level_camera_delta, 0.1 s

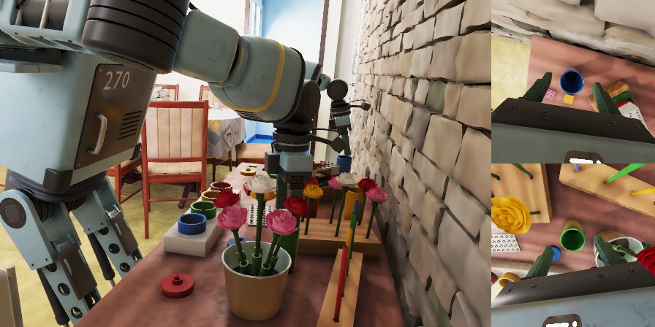R 89 258 617, 1 100 -1, 15 -1 -99, 78. L 362 258 1192, 25 97 -4, -22 1 -98, 78. Base. Camera 381, 1 26 96, 100 -4 0

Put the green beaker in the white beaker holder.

R500503500500500500500 L500500500
